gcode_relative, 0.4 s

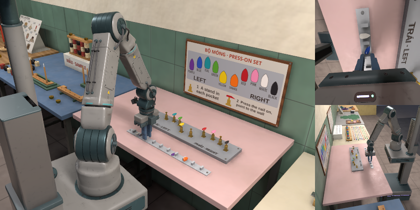R 405 194 844, 0 1 -100, 99 13 1, 18. Base. Camera -280 -731 1581, 56 69 -45, 78 -63 1

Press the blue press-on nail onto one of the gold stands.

G91 G1 X0.7 Y-0.1 Z-1.4 A0.0 B0.0 C0.0 S16.7
